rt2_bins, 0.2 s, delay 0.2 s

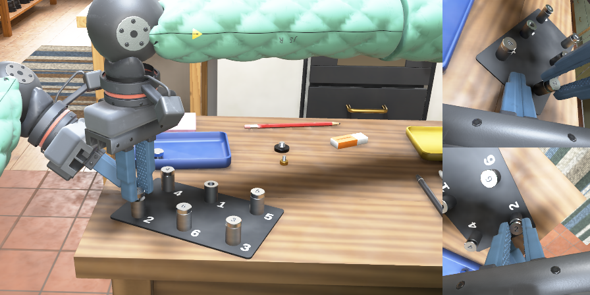R 765 -104 865, 0 0 -100, -13 99 0, 17. L 804 -128 838, -66 -48 -58, -71 64 28, 0. Camera 234 258 1227, 65 -62 -43, -69 -73 1

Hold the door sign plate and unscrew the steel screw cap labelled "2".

0 128 128 128 127 128 213 254 128 128 128 128 128 128 255
